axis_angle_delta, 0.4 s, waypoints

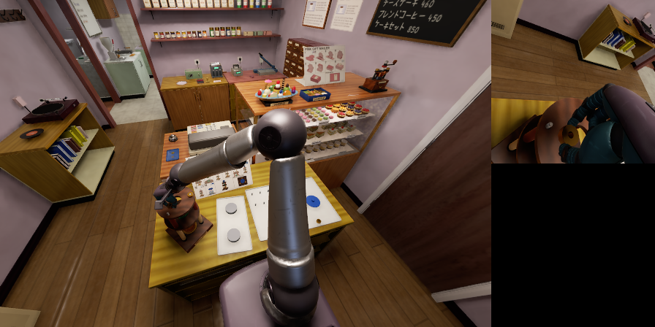R 466 317 379, -1 -1 -100, 57 82 -1, 11, tips 14 29 124, 16 66 125, 7 45 62, -10 43 56, -22 41 51. Base. Camera 21 131 978, 68 -22 -70, -30 -95 0

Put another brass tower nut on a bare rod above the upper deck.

position: 0.5 3.1 -2.8; rotation: 0.39 -0.75 -0.53 0.8; gripper: 0.0; thumb: 0.2 1.3 -0.4; index: 0.1 -1.3 -0.4; middle: 0.0 0.0 0.0; ring: 0.0 0.0 0.0; little: 0.0 0.0 0.0
base: 0.0 0.0 0.0
